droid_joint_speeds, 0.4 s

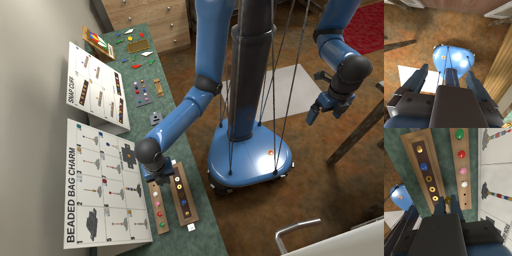R joints 47 5 95 0 -100 -51, 344 -499 74, 0 -1 -100, 7 -100 1, 16. L joints -25 -17 130 0 -113 25, 293 116 143, 0 0 -100, 0 -100 0, 94. Torso joints 771. Base. Camera 668 -386 817, -57 4 -82, 22 97 -11

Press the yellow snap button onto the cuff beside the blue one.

[-0.36, 0.01, -0.03, 0.00, 0.02, 0.36, 0.91, 0.00, 0.00, 0.00, 0.00, 0.00, 0.00, 0.00, 0.000, 0.000, 0.000, 0.000]
